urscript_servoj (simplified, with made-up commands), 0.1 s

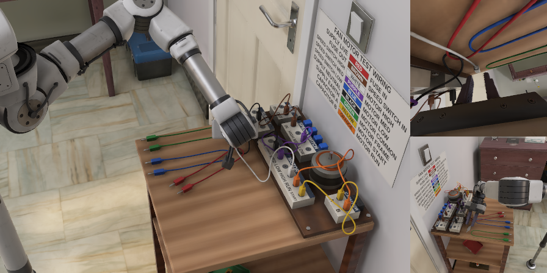R joints -16 105 117 108 111 102 -148, 734 -103 856, 42 64 -65, -84 55 0, 24. Torso joints 622. Base. Camera 80 -944 1802, 41 61 -68, 83 -56 -1
servoj([-0.2748, 1.8295, 2.0507, 1.8827, 1.9287, 1.7724, -2.5841])
rq_move(198)
set_torso([0.622])
set_base([0.000, 0.000, 0.0000])

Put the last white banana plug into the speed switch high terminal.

servoj([-0.2782, 1.8062, 2.0777, 1.8638, 1.9553, 1.7518, -2.5856])
set_base([0.000, 0.000, -0.0001])
